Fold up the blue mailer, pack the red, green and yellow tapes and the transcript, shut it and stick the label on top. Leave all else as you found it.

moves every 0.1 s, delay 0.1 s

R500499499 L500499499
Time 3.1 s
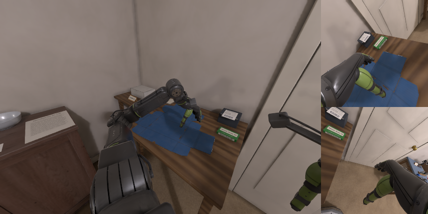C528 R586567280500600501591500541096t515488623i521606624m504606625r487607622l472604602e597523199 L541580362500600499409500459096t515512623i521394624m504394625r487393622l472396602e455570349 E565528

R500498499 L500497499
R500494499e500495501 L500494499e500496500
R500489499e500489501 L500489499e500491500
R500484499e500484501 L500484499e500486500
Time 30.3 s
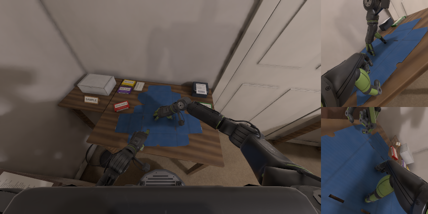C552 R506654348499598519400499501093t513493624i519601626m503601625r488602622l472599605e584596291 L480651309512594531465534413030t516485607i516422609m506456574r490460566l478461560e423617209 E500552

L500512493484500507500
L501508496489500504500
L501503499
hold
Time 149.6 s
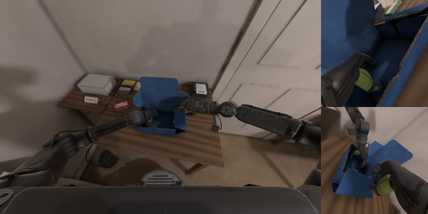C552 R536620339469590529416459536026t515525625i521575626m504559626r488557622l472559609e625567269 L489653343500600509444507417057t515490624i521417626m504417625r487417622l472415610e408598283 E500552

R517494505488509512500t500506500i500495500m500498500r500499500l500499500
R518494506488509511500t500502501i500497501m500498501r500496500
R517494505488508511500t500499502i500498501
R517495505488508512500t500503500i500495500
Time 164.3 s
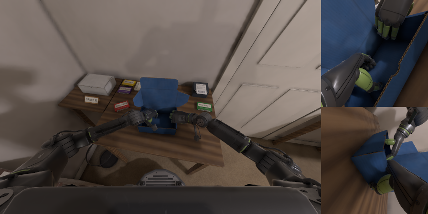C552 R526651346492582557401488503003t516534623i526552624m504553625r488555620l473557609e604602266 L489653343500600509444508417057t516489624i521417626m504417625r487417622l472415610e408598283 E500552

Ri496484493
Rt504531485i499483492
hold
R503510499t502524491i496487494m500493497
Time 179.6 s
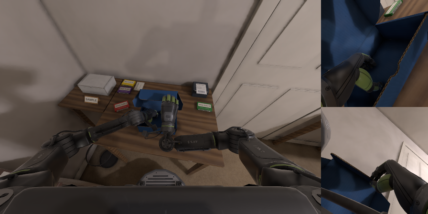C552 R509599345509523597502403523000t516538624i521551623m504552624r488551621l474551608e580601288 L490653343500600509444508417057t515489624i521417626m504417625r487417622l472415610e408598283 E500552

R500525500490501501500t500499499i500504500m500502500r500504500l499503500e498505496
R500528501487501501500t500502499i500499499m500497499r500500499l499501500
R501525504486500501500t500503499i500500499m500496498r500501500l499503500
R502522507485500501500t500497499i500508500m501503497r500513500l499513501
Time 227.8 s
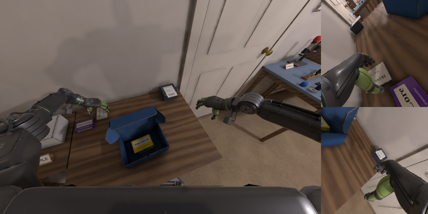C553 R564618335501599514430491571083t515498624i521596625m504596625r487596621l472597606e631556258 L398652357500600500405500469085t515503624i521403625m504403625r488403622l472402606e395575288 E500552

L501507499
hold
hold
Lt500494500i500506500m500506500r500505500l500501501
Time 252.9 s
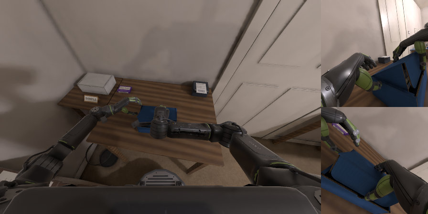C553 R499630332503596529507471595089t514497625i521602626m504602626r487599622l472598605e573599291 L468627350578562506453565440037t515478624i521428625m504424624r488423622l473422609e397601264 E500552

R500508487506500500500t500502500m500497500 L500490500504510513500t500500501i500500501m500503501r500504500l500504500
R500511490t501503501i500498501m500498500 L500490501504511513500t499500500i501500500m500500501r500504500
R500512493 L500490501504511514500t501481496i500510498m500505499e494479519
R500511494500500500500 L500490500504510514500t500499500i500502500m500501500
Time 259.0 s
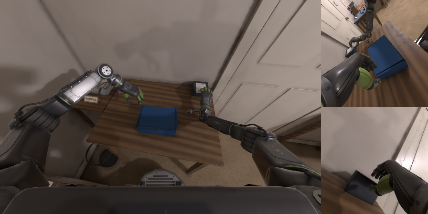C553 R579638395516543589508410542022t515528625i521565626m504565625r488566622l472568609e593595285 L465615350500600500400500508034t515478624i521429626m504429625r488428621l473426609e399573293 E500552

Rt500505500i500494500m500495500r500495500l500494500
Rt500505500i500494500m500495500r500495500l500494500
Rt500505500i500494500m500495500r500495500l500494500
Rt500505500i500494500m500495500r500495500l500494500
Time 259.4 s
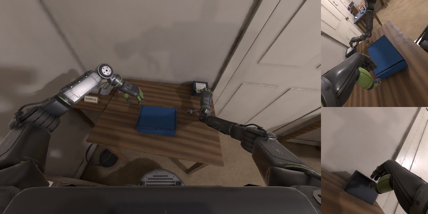C553 R579638395516543589508410542009t515534625i521558626m504559625r488559622l472560610e593595285 L465616350500600500400500508034t515478624i521429626m504429625r488428621l473426609e399573293 E500552

Rt500505500i500494500m500495500r500495500l500494500
Rt500505500i500497500m500495500r500495500
Rt500505500i500499499m500495500r500495500
Rt500504498i499494498m500499499r500493500l501495500
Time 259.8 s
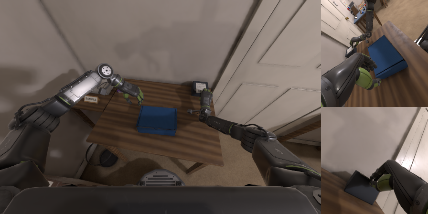C553 R579638395516543589508410542000t515538625i521553626m504553626r488552622l472553610e593595285 L465615350500600500400500508034t515478624i521429626m504429625r488428621l473426609e399573294 E500552

Rt501510496i499493497m500498498
R500500500t502516493i499491496m500497497r500497499
R500500499500500500500r500497498
Rm500499499
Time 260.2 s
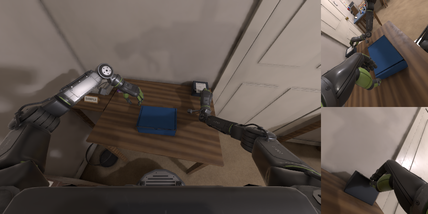C553 R579637395516542589508409541000t515539624i521551626m504552624r487549622l473549610e593595286 L465616350500600500400500508034t515478624i521429626m504429625r488428621l473426609e399573294 E500552

R500501499
Rt501515495m500499500
hold
R500498498
R500495498
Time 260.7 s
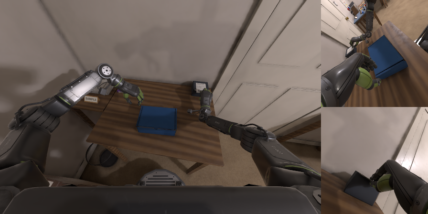C553 R579637395516542589508409541000t515538624i521550626m504552624r487549622l473549610e593595286 L465616350500600500400500508034t515478624i521429626m504429625r488428621l473426609e399573294 E500552

R500491497
R499488495
R499484493
R499480492e515490497
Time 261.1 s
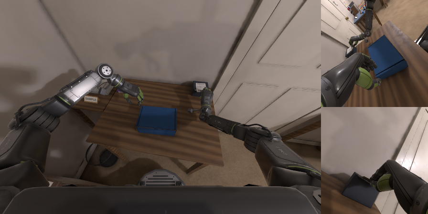C553 R579633394516543589508410542000t514539624i521549625m504552625r487548621l473549610e598592283 L465616350500600500400500508034t515478624i521429626m504429625r488428621l473426609e399573293 E500552

R498476487i500496498e519487494
R496473481
R496471474
R495472470
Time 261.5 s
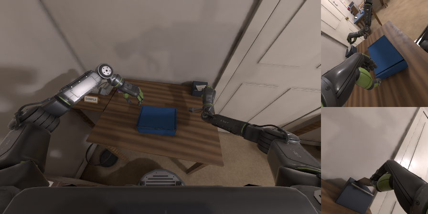C553 R577623387516543589508410542000t514540624i521549625m504553625r487547621l473549610e608587278 L465616350500600500400500508034t515478624i521429626m504429625r488428621l473426609e399573293 E500552

R496480478
hold
R499498499
hold
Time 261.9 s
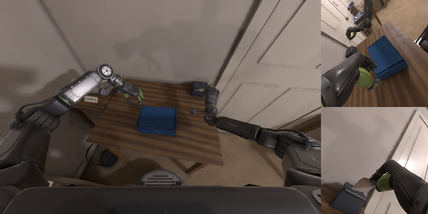C553 R576617380516543589508409542000t514540624i521549625m504553625r487547621l473549610e612585275 L465616350500600500400500508034t515478624i521429626m504429625r488428621l473426609e399573294 E500552

R498499498
R488496486t503515494m501497498
R475492472498499500500
R469489465497499500500e504500495
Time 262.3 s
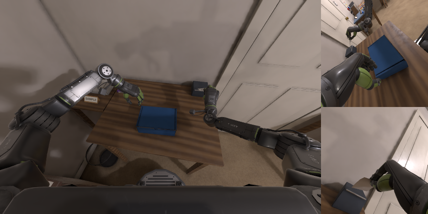C553 R572616376516543589508410542000t514540624i521549625m504553625r487547621l473549610e613585273 L465616350500600500400500508034t515478624i521429626m504429625r488428621l473426609e399573293 E500552

R467489464498499500500e502501497
R467490464498499500500e498505498
R467491464498499501500e496508498
R467490464498499501500e493510499
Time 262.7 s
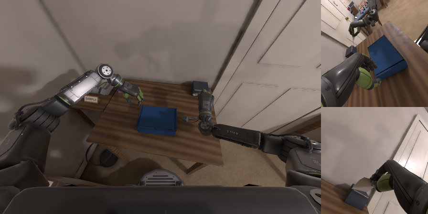C553 R558611360514546587507411546000t514540624i521549625m504553625r487547621l473549610e613587272 L465615350500600500400500508034t515478624i521429626m504429625r488428621l473426609e399573294 E500552

R467490465498499500500e491511501
R466490465498499500500
R465491466498499500500
R462492470497499500500
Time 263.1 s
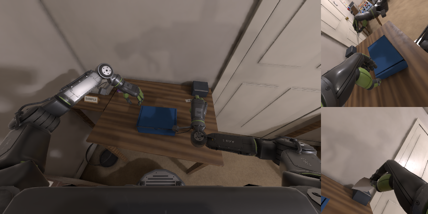C553 R545608347513549586507413549000t514540624i521549625m504553625r487547621l473549610e609591272 L465615350500600500400500508034t515478624i521429626m504429625r488428621l473426609e399573294 E500552

R458494476497499501500e469521512
R454497483498499501500e461521515
R452499490498499500500e456520515
R452501495497499500500e454517513
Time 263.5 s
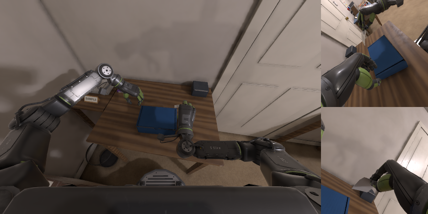C553 R526606336511553584507415552000t514540624i521549625m504553625r487547621l473549610e596600276 L465615351500600500400500508034t515478624i521429626m504429625r488428621l473426609e399573294 E500552

R451501498e453515511
R451501499498498500500e452518502
R453502499497498501500e453517497
R470501499
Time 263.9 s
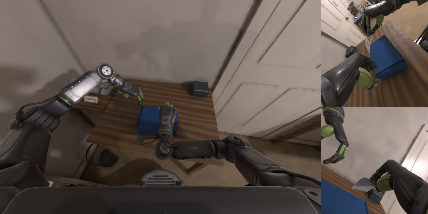C553 R502607335510557582506418556000t514540624i521549625m504553625r487547621l473549610e570610280 L465616350500600500400500508034t515478624i521429626m504429625r488428621l473426609e400573294 E500552

R489499499t504515495i500497499m500496499
hold
hold
hold
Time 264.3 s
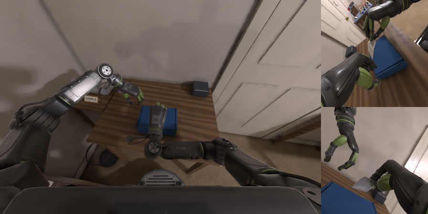C553 R496607335509557581507418557000t515540624i521550625m504553625r487547621l473549610e567611280 L465615351500600500400500508034t515478624i521429626m504429625r488428621l473426609e400573294 E500552

Ri499494498m500496498
hold
R502499499
hold
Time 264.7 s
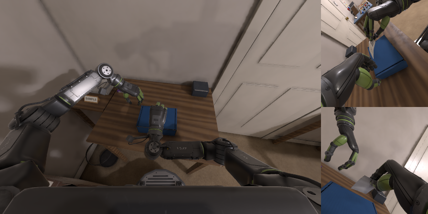C553 R496608335509558581507418557000t515541624i521551626m504553625r487547621l473549610e567611280 L465615351500600500400500508034t515478624i521429626m504429625r488428621l473426609e400573294 E500552

hold
hold
R501504500
R501509502
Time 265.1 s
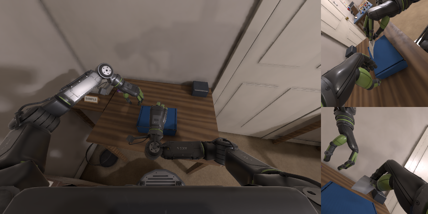C553 R497608335509557581507418557000t515541624i521551626m504553625r487547621l473549610e567611279 L465615350500600500400500508034t515478624i521429626m504429625r488428621l473426609e400573294 E500552

R502512503
R502511503
R501510501
R500509498
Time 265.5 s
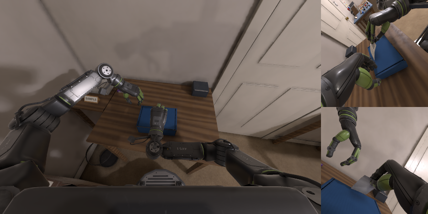C553 R497613337509558581507418557000t515541624i521551626m504553625r487547621l473549610e568611278 L465615350500600500400500508034t515478624i521429626m504429625r488428621l473426609e400573294 E500552

R500510496
R500511494 L505499499
R500513492496500500500 L524502499500501500500
R500514492492500501500e499502497 L544505499
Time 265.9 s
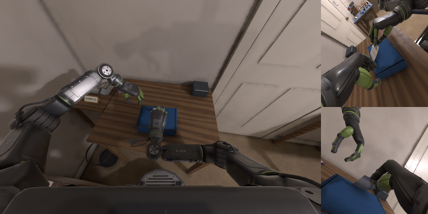C553 R497618335509558581507419558000t515541624i521551626m504553625r487547621l473549610e568613276 L467616351500600500400500508034t515478624i521429626m504429625r488428621l473426609e402573295 E500552

R501514492489500501500 L553505499500501500500
R501513492488500501500 L553506499500502500500
R500511492487500502500 L546512498
R500509494486500502500 L537518496501501500500
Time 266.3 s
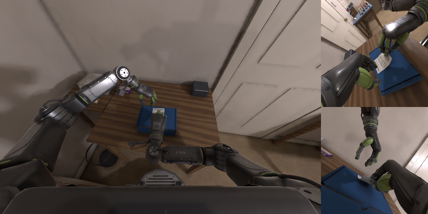C553 R496625332508569572508428569000t515541624i521551626m504553625r487547621l473549610e567614274 L487618350500600499401500510034t515478624i521429626m504429625r488428621l473426609e412576301 E500552

R500507495486500501500 L523524494e516510502
R500505497488500501500 L512526494e508509499
R500502498493500501500 L504520496
R500500499 L501512498
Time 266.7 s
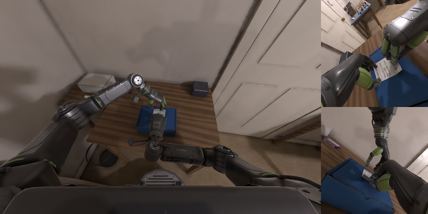C553 R496629330506583555509444583000t516541624i522552626m504552624r487548621l473549610e566615273 L499630348500600500401500511034t515478624i521429626m504429625r488428621l473426609e420581302 E500552

Rt502513495i499492497m500498499r501498499 L500507499
L500507499
L500508499
L499509499500500501500
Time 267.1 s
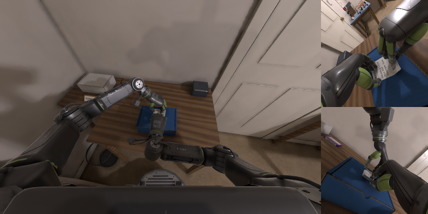C553 R496629330506584554509445583000t516541624i522552626m504552624r487549621l473549610e566615273 L499633348501600500401501511033t515478624i521430625m504429625r488428621l473426609e421582301 E500552

L498508499m500499500
hold
Li499497501
Rt501513495m500499500r501496498
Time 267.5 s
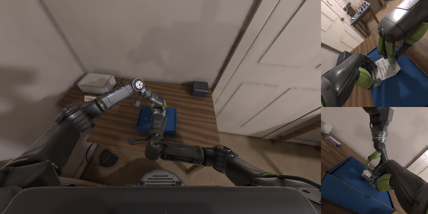C553 R496630330506584554509445583000t516541624i522552626m504552624r487549622l473549610e566615273 L499633348501600500401501511033t515477624i521430625m504429625r488428621l473426609e421582302 E500552

Rt501510497i499494498r501497498 Lm500498501
Rt500503499i500498499r500499499 Lt500501500i499497500
Rt500499500i500501500m500501500r500501500l500501500 Li499496500
Rt500497500i500504501m500503500r500503500l500504500
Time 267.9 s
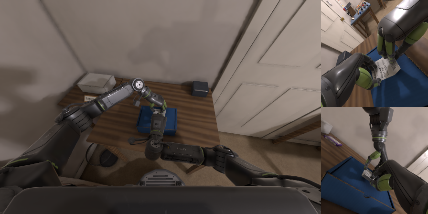C553 R496630330506584554509445583000t516540624i522553626m504552625r487549621l473549610e566615273 L499633348501600500401501511033t515477624i521429625m504429625r488428621l473426609e421582302 E500552

Rt500495500i500507501m500506500r500504500l499505500 L499507499i500497501
Rt500485499i500515500m500512500r500513500l500519500 Lm499499502
Rt500485499m500512500l500518500 Lt500502501
Rt500486499i500509499l500512500 Li500496501m499498502
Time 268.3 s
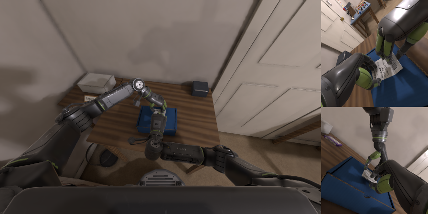C553 R496630330507584554509445583017t516530624i522563627m504561625r487558621l472562610e566615273 L499633348501600500401501511033t515477624i521430625m504429625r488428621l473426609e421582302 E500552

Rt499490499i499502499r500507500l500504499
Rt499492499 Lt499502500
R499496496499500501500
R499497495495500501500t499498501l500501500 Lm500497502
